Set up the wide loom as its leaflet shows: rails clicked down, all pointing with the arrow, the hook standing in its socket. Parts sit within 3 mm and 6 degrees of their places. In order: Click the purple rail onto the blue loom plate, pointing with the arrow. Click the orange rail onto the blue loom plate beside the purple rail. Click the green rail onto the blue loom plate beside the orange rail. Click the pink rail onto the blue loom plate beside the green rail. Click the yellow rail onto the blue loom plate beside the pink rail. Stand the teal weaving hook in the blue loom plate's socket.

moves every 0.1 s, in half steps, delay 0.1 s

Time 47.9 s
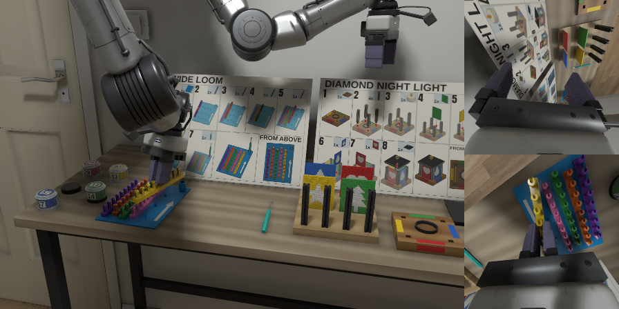C521 R452604484485593467409500541009e464535422 L586542517502600491445494416094e509523511

R489524500500470500500
R496518500500486500500
hold
hold
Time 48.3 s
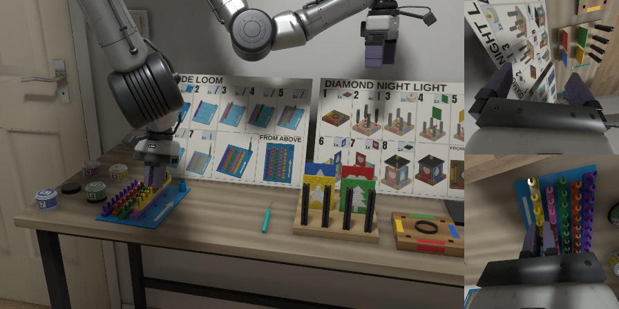C521 R450608484490593465404500527009e464535424 L586542517502600491445494416094e509523511

R500500500
R500502500
R500512500
R503522501
R503526501
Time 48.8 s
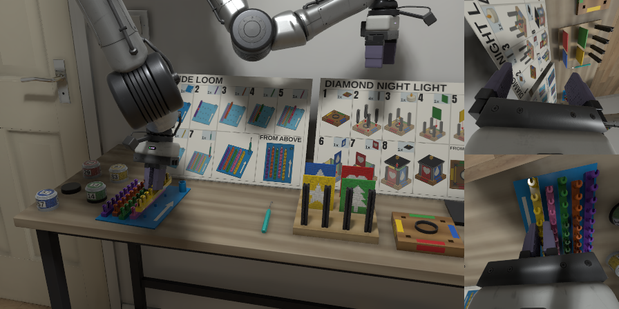C521 R450610484490593465404500527009e463536425 L586542517502600491445494416094e509523511

R500524500
R500518500
R500514500
R501512502
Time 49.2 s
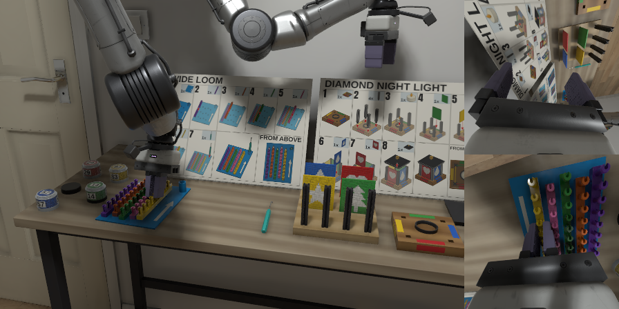C521 R450614484490593465404500527009e462537426 L586542517502600491445494416094e509523511

R500512500
R500512496
R499514492
R498518490
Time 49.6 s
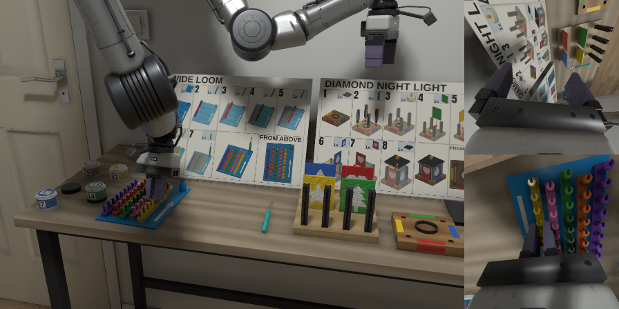C521 R450616484490593465404500527009e462537427 L586542517502600491445494416094e509523511

R497522486
hold
hold
hold
R499512492498500501510
